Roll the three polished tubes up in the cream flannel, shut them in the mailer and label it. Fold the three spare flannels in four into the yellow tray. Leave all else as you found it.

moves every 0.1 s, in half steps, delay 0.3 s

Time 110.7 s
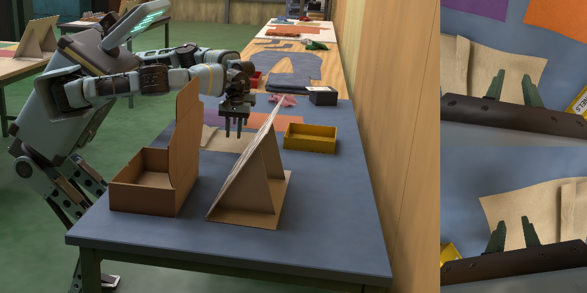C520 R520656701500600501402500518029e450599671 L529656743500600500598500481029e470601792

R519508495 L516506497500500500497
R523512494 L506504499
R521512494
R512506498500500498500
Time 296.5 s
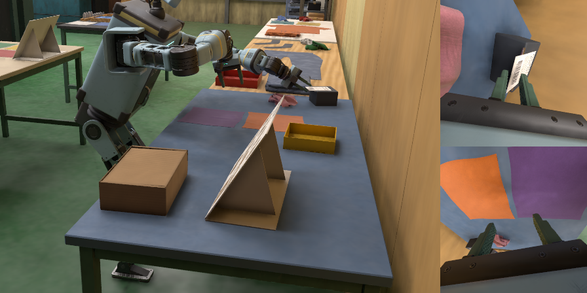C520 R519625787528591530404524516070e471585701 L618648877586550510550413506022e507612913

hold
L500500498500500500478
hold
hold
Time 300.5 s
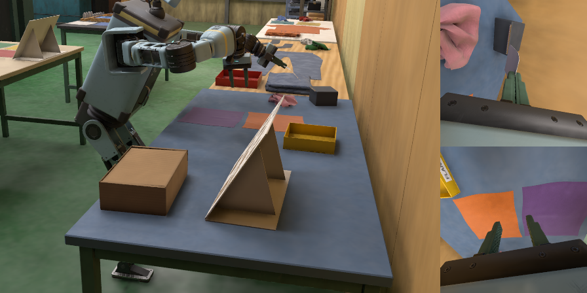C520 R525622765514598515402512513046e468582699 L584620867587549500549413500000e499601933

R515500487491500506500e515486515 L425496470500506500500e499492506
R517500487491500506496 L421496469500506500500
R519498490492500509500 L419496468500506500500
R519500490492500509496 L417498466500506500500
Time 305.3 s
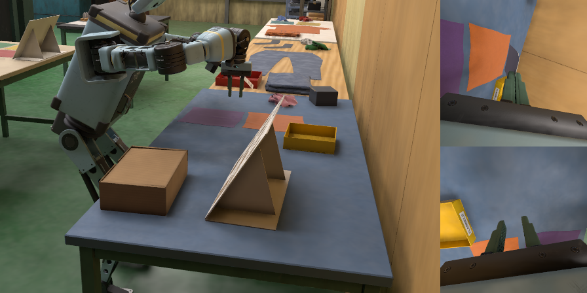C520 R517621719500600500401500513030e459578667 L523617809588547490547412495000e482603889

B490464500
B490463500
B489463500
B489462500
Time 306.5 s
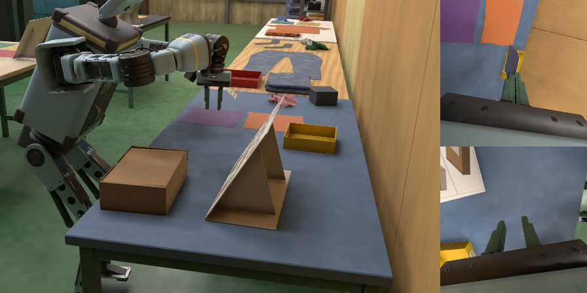C520 R496621672500600500401500513030e438578619 L502617762588547490547412495000e461603841

B489460500
B489460500
B489460500
B489460500
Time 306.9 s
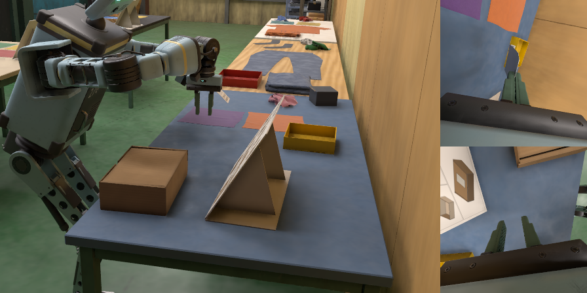C520 R488621655500600500401500513030e430578602 L494617745588547490547412495000e454603824

B489461500
B489462500
B489462500
B489462500
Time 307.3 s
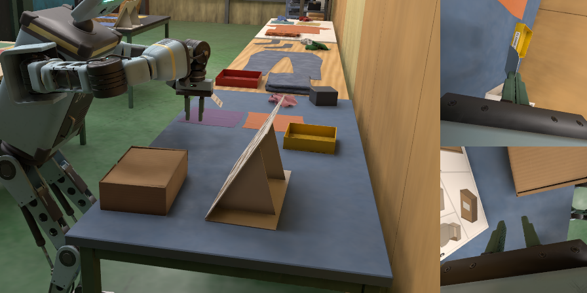C520 R481621638500600500401500513030e423578585 L487617728588547490547412495000e446603807

B489463500
B490464500
B490465500
B490466500
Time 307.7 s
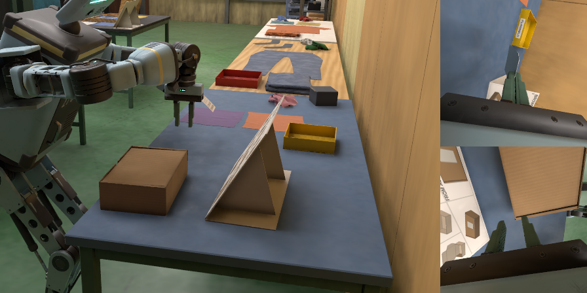C520 R474621622500600500401500513030e415578569 L480617712588547490547412495000e439603791

B491467500
B491468500
B491469500
B491470500
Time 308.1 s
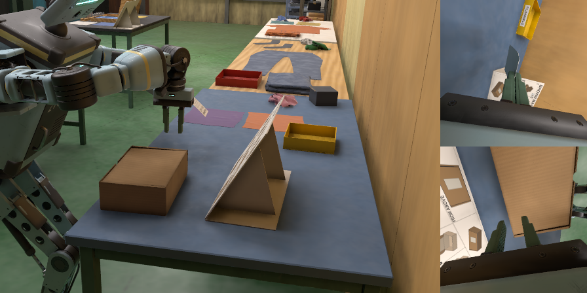C520 R467621607500600500401500513030e409578555 L473617697588547490547412495000e433603777

B492471500
B492472500
B493473500
B493475500
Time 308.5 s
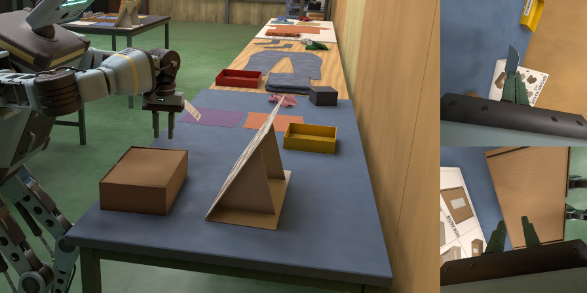C520 R461621594500600500401500513030e403578542 L467617684588547490547412495000e427603764

B493477500
B494478500
B494479500
B495481500
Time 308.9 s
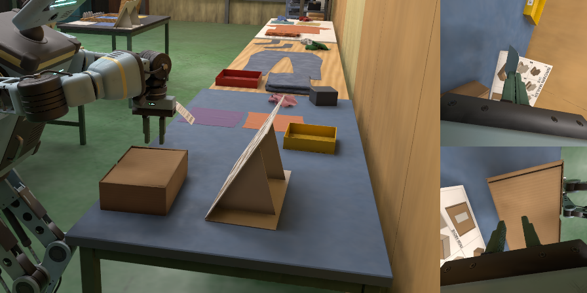C520 R457621583500600500401500513030e398578531 L462617673588547490547412494000e422603753

B495483500
B495484500
B496485500
B497487500
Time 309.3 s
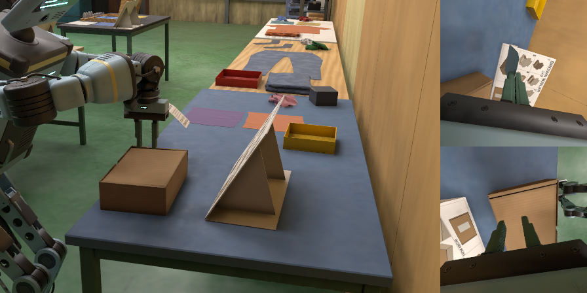C520 R453621574500600500401500513030e395578523 L459617665588547490547412494000e419603745

B497489500
B497491500
B498493500
B498495500
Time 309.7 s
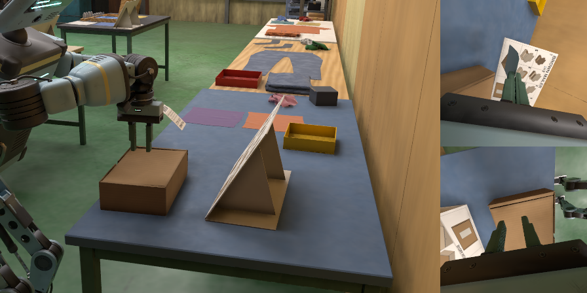C520 R450621569500600500401500513030e392578518 L456617659588547490547412494000e416603740

B499496500
hold
hold
hold
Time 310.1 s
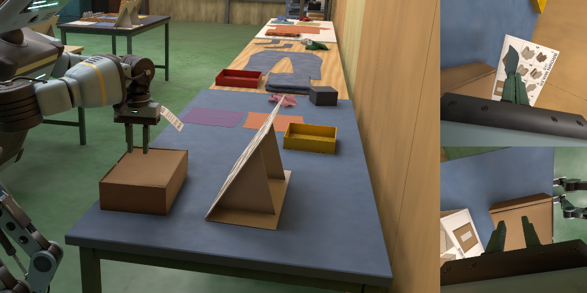C520 R449621566500600500401500513030e391578515 L455617656588547490547412495000e415603737

hold
hold
L492500461
L487502423
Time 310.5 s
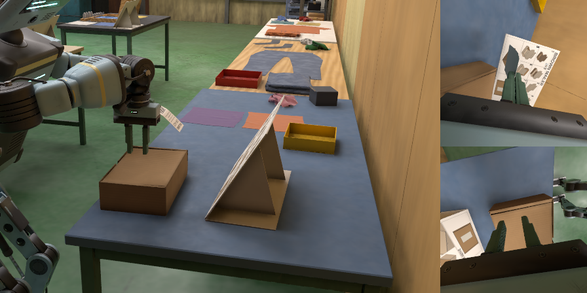C520 R449621566500600500401500513030e391578515 L455617656588547490547412495000e415603737

L485502409
L486502415
L486502421500502500500e526500413
L485504425e518498418
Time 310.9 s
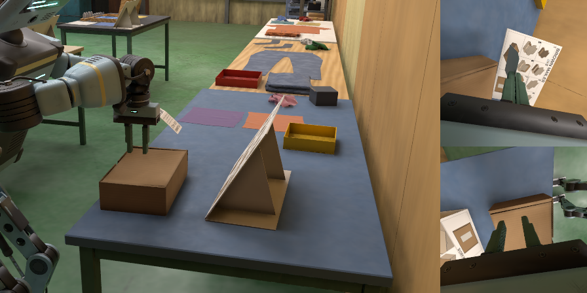C520 R449621566500600500401500513030e391578515 L453618645588547489547412495000e422606722

L486506431e513502423
L488508433
L489506439
L490506443500502498500
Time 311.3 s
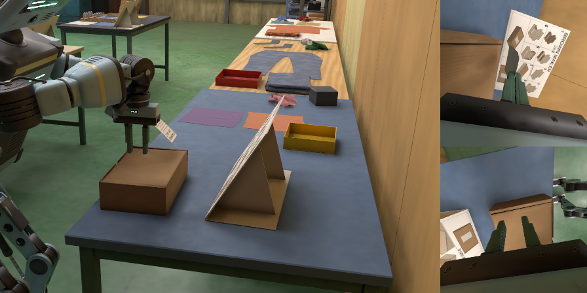C520 R449621566500600500401500513030e391578515 L450618628587547489547412494000e427606703

L490508447
L491510451500502500500
L491510455
L492510459
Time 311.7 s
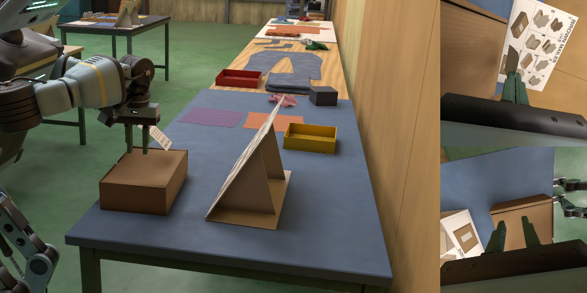C520 R449621566500600500401500513030e391578515 L448620614588547489546412494000e427607689

L493512463
L493516469
L494522473
L495522477e495504481
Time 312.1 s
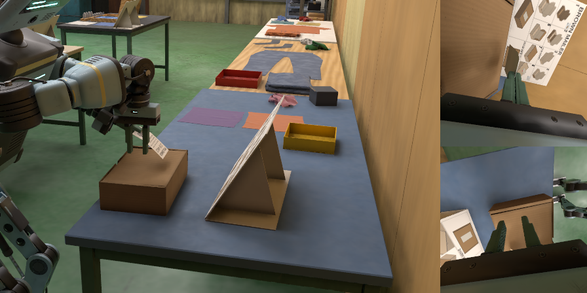C520 R449621566500600500401500513030e391578515 L446622604588547488546412493000e426609680

L498514486
L499504496
hold
hold
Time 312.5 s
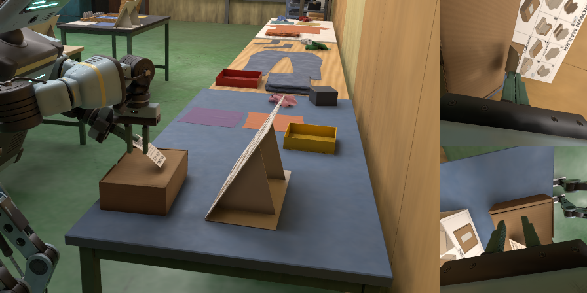C520 R449621566500600500401500513030e391578515 L445627599588547488546412493000e425610676

R501502504 L500514502
R503504508 L496528503
R505510519 L488534504
R506516529 L481536505
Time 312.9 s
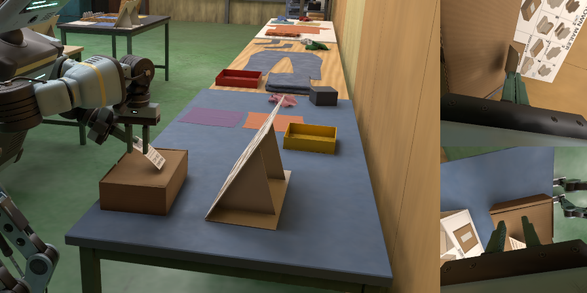C520 R449621566500600500401500513030e391578515 L445627599588547488546412493000e425610676

R508524541 L480538503
R510530551 L484536502
R507530549 L490530501
R506524542 L496520501
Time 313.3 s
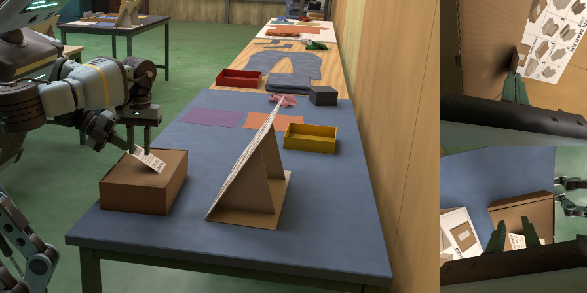C520 R450624571500600500401500513030e395580519 L442635599588547488546412493000e423615676

R506522538 L498514500
R506524540e516506526 L498512500
R507526546e517504530 L500508500
R508528551 L500506500
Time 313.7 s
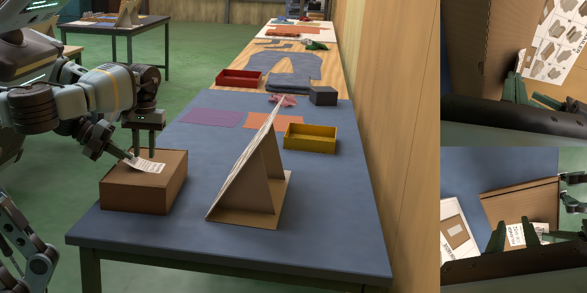C520 R452630581500600500401500513030e399583526 L440641600588547488546411493000e422618677

R508532557 L500506500
R508534557500502500500 L500506500
R505520536
R499506510
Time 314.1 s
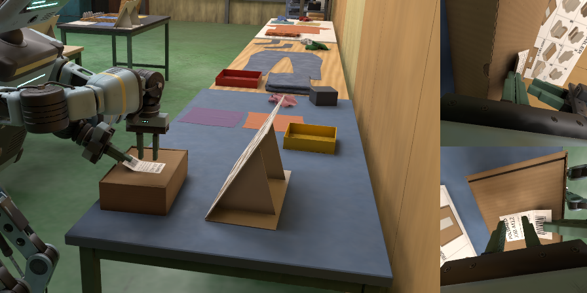C520 R453635590500600500401500513030e402584531 L440642600588547488546411493000e422619677

hold
hold
R498510500
R496518501
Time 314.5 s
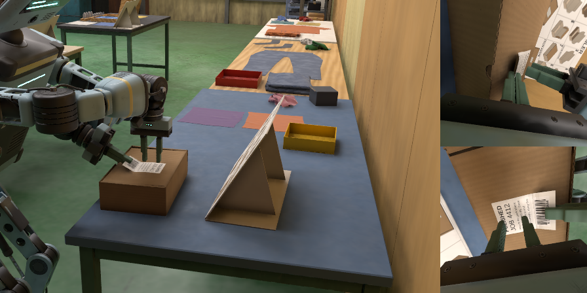C520 R454640598500600500401500514030e405587538 L440643600588547488546412493000e422619677

R496520501
R498516500
R500514500
R500512500
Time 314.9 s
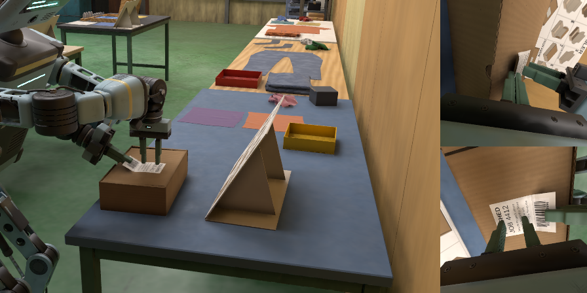C520 R453643598499600500401499514030e405588537 L440643600588547488546412493000e422619677

R500510500
R500512500
hold
hold
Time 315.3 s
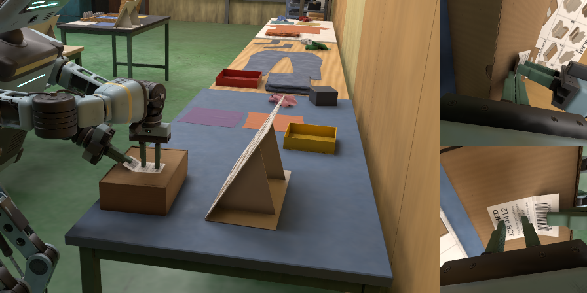C520 R453645598500600500401500514030e405589537 L440643600588547488546412493000e422619677

hold
L502492500500500500514
L506488499
hold
L500498500
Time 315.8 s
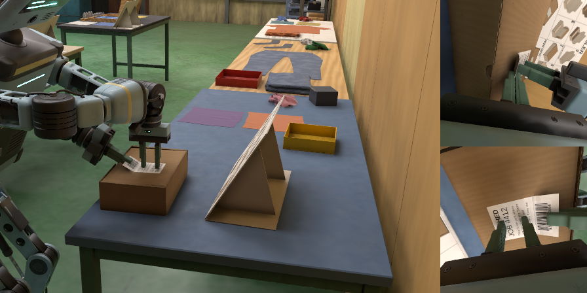C520 R453645598500600500401500514030e405589537 L440643600587547488547412493000e422619677

hold
hold
hold
hold
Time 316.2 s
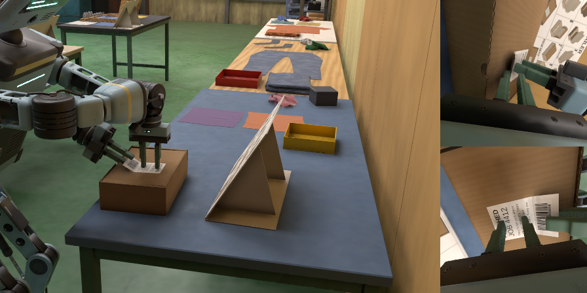C520 R453645598501600500401500514030e405589537 L440642600588547488546412493014e422618677

hold
hold
L504500499
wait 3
L496500503
L490498503
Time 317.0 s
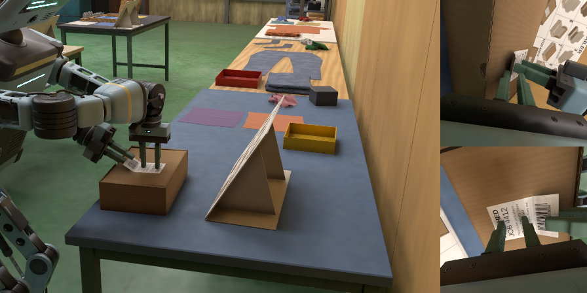C520 R453645598501600500401500514030e405589537 L440642599588547488546412493014e422618677

L488496502
L484492502
L480490503e501492492
L478488503e503484490
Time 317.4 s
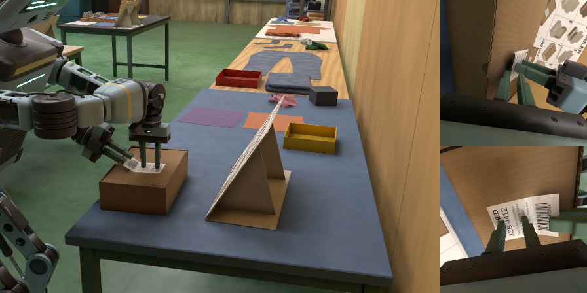C520 R453645598501600500401500514030e405589537 L439641600588547488546412493014e422618677

L472486504e514450482
L470486504e521410475
L484492504e514432482
L496498503e503476493
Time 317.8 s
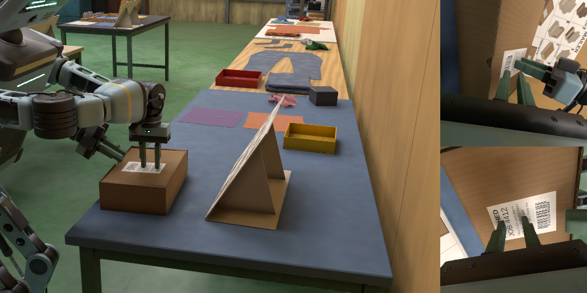C520 R453645598500600500401500514030e405589537 L434639601587547488546412493014e422617675

hold
hold
R498500500 L503486522e509476517
R498490500 L504470544e515452534
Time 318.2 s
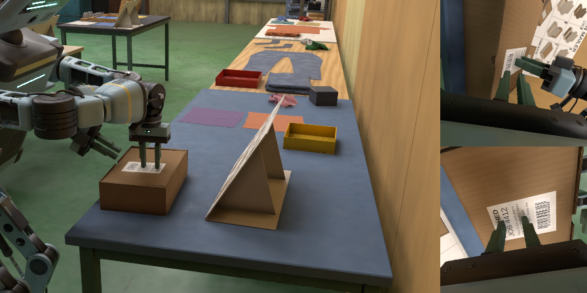C520 R453645598500600500401500514030e405589537 L431637601588547488546411494014e425604672

R500484500 L506466552e514450542
R498484500 L508470551502500502500e513456547
R490492501 L509474549503504508500e513444559
R482498503 L511476549504510514500e506428568
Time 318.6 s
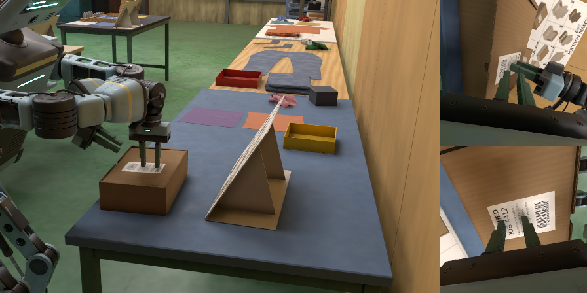C520 R453644598500600500401500514030e405589537 L431632607588547487546412494014e427599675

R472500504 L513478549505512518500e499430577
R464502505 L513484547505510519500e499456587
R466502505 L512484543505510519500e494478586
R476502501 L514486540505512518500e488484581
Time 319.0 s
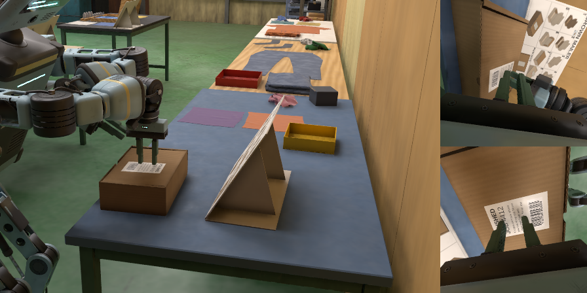C520 R449642599500600500401500514030e404588535 L434626619582555483553416488014e429583693

R486504502 L511488535504510516500
R494506503 L511488533504508516500
R498510500 L511490531504508516500
R500512500 L510492527504508514500e485502551
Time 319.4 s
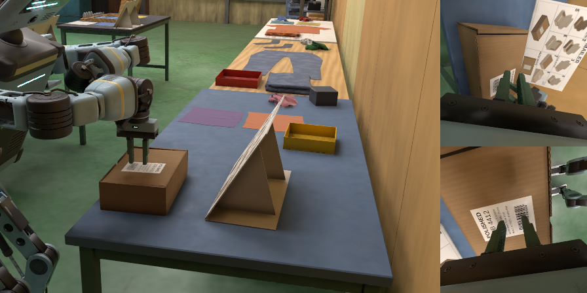C520 R444642599500600500401500514030e403588533 L436623628572566479563425481014e426578710

R500514500 L512494525506506513500e488506542
R500514500 L511496521504506514500
L506498511503504508500
hold
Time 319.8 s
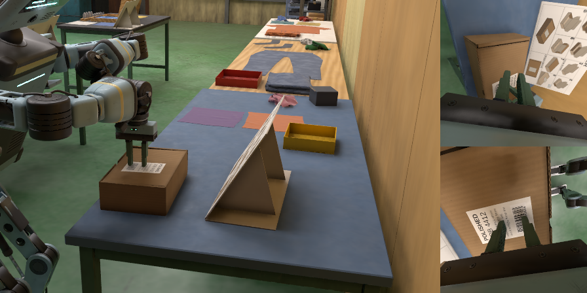C520 R443645600500600500401500514030e403589533 L439621635563574478570433475014e423578721

L502500500500500500500
hold
R498504500 L500500500
R498482500 L500500500
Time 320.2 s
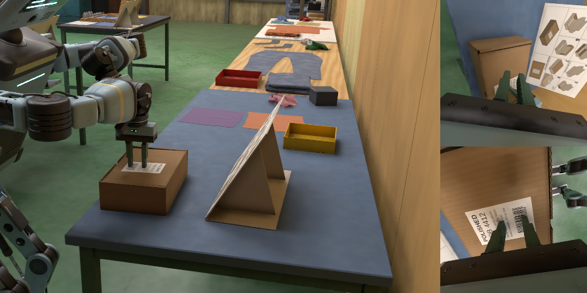C520 R443645600500600500401500514030e403589533 L439620636560577477571436472014e422578724

R500460498
R499448492e497468494
R498450484e492468485
R496452472
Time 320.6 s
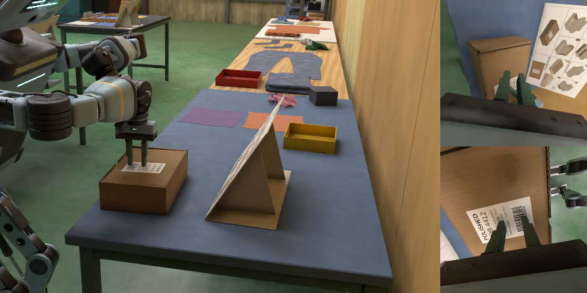C520 R443641599500600500401500514030e403587533 L440620636560577477572436473014e422578724

R496454458
R494458444
R492462432
R490464421
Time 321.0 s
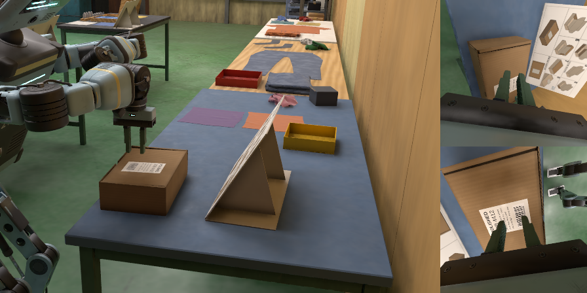C520 R443630593500600500401500514030e401581528 L440620636560576477571436473014e422578724

R490468419e458484446
R494482448
R498494484
hold
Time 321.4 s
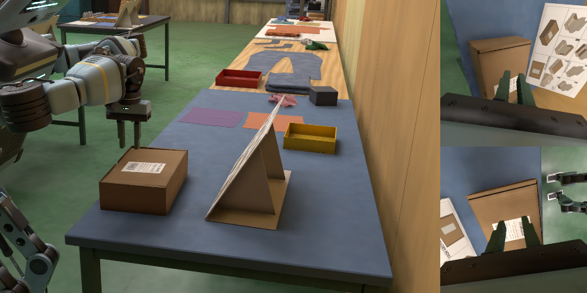C520 R441622577500600500401500514030e393578517 L439620636560577477571436473014e422578724

hold
R498502498500508500500 L510502525505506507503
R494502499500514500500 L521506549510512515505
R492502501500516500500 L525506561511514517500
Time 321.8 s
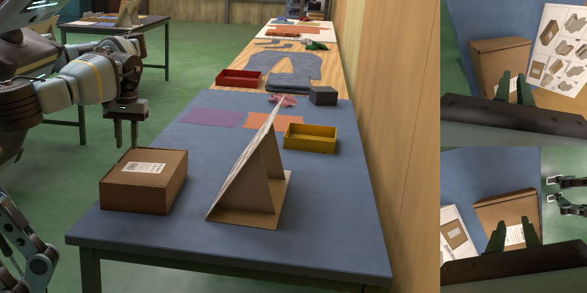C520 R440621575500600500401500514030e392578515 L440620636560577477572436473014e422578724

R492502499500516500500 L523508561513516516500
R492504497500516500500 L525508559513516516500
R492504497500516500500 L525506557513514516504
R494504499500516500500 L525506559513514516500e473500538
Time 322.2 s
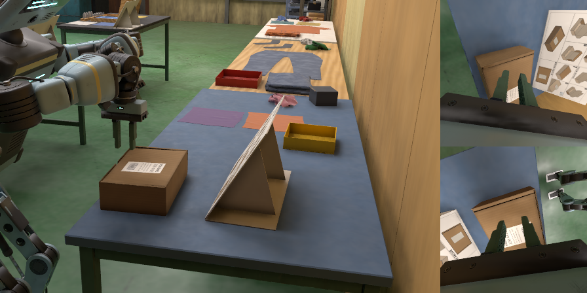C520 R439622574500600500403500525030e391578514 L444622649548585479575447460019e416579737

R494502499500516500500 L525506559513514516500e475494534
R492502499500516500500 L525506559513514516500
R492502499500518500503 L525504559513514516504
R492504497500518500500 L525506561513514516500
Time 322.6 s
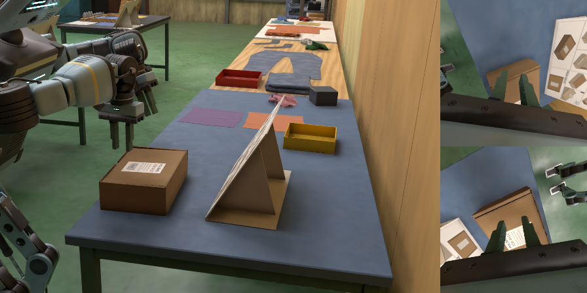C520 R437623574500600500407500537030e390579513 L450624662535592482576461448023e410579745

R492502497500516500500 L525506561512514514503
R492502499500516500500 L523506561512516514500
R492502499500516500500 L523504561513516516500
R492504499500516500500 L525504561513514516500
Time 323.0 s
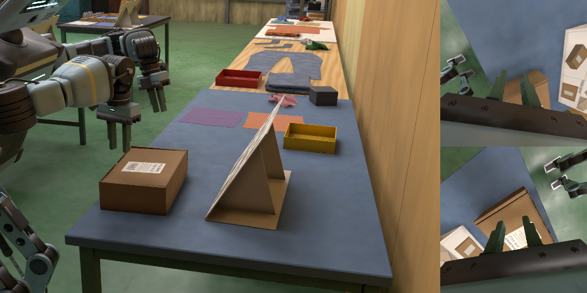C520 R435623573500600500413500549033e389579512 L455625676521597488573476436030e407580749

R492504499500516500500 L527506561513514516504
R494502499500516500500 L525506561513514516500e503494495
R494502499500514500500 L522504555512514514500
R496502499500510500500 L515500534
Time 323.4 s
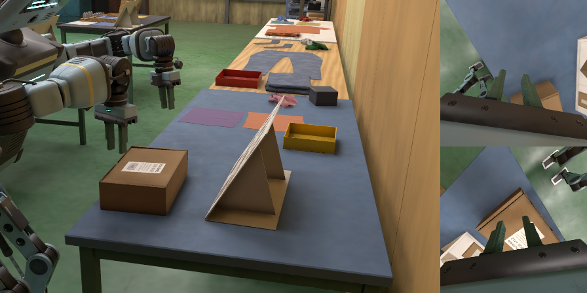C520 R433624573500600500420500560033e388579511 L460626690507600495567491427034e406581750

L506500511502502502500
hold
hold
hold
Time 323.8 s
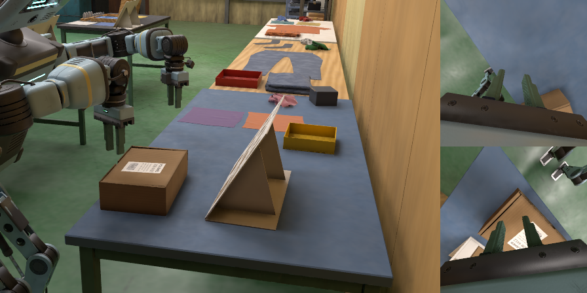C520 R433624573500600500425500566033e388579511 L463626698500600500563500422034e407580749

hold
E508502
E526507
E544511
E547512
E533508
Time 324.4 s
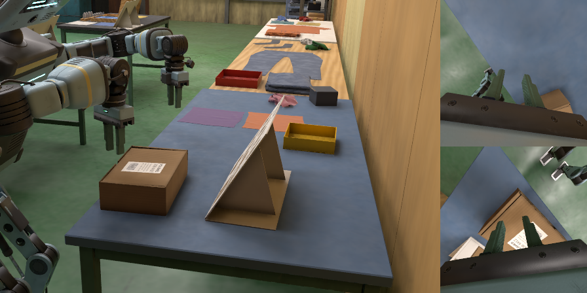C520 R433624573500600500424500566033e388579511 L463626697500600500563500422034e407580749

hold
hold
hold
hold
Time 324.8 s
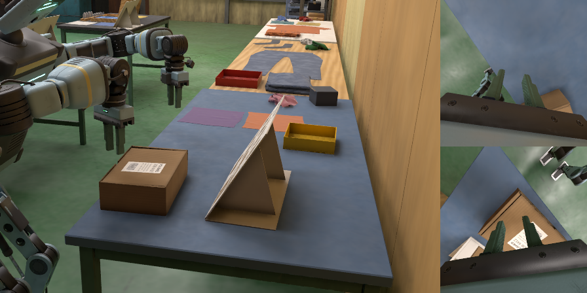C520 R433624573500600500424500565033e388579511 L463626698500600500563500422034e407580749

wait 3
B500501500
B501503500
B501506500
B502508500
B502509500
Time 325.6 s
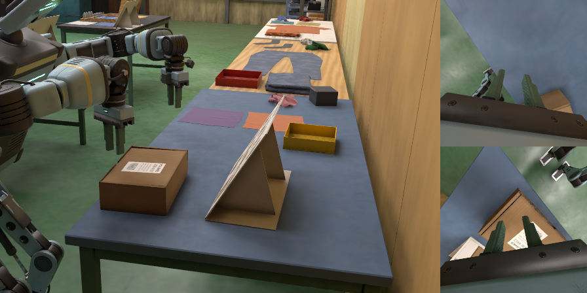C520 R433624573500600500424500565033e388579511 L463626698500600500563500422034e407580749

B502511499
B503513499
B503515500
B503517500
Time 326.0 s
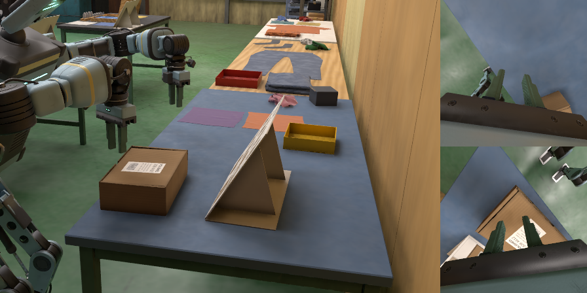C520 R434624577500600500424500565033e389579515 L465626701500600500563500422034e409580753

B504518499
B504520499
B505522499
B505524499
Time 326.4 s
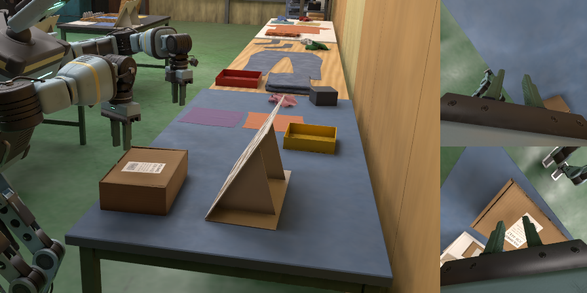C520 R436624582500600500425500566033e391579520 L467626707500600500563500422034e410580758

B505525500
B505526500
B506528499
B507530499
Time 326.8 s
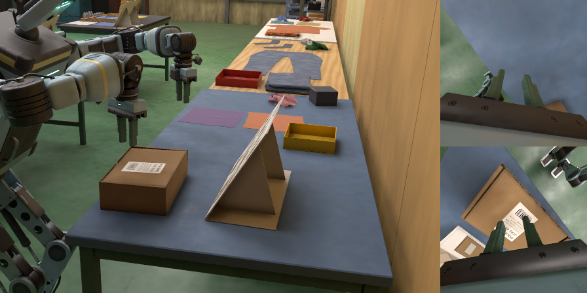C520 R440624593500600500425500566033e395579532 L471626717500600500563500422034e415580770

B507531499
B507532499
B507533499
B507534499
